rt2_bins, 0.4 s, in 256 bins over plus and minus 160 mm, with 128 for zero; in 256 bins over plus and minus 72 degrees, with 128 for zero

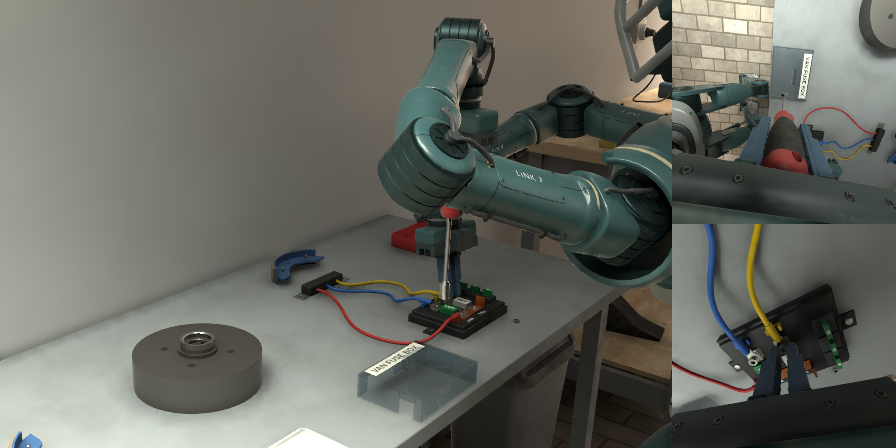R 427 2 47, -20 5 -98, -22 -98 0, 9. L 291 244 311, 0 0 -100, 99 -12 0, 34. Base. Camera -339 1278 652, 60 -74 -31, -77 -64 2

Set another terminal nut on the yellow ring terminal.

0 128 128 128 128 128 128 199 128 128 128 128 128 128 255 128 128 128
